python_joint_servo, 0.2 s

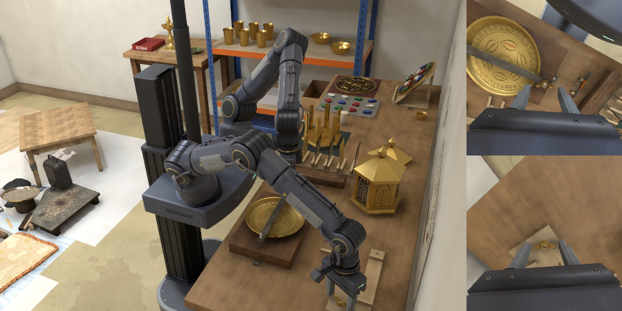R joints 8 57 -19 54 -4 64 -76, 613 -377 26, 0 0 -100, -87 50 0, 58. L joints -22 42 30 102 -37 63 93, 353 -58 125, 0 0 -100, -34 94 0, 55. Torso joints 494. Base. Camera 726 -1137 971, -39 74 -54, 90 43 -6
right.servo_j([0.132, 0.989, -0.324, 0.948, -0.072, 1.123, -1.324])
right.gripper.move(0.058)
left.servo_j([-0.388, 0.725, 0.529, 1.786, -0.653, 1.097, 1.616])
left.gripper.move(0.055)
torso.move(0.494)
base.move(0.000, 0.000, 0.000)

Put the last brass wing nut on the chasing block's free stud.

right.servo_j([0.133, 0.989, -0.324, 0.948, -0.072, 1.124, -1.326])
right.gripper.move(0.018)
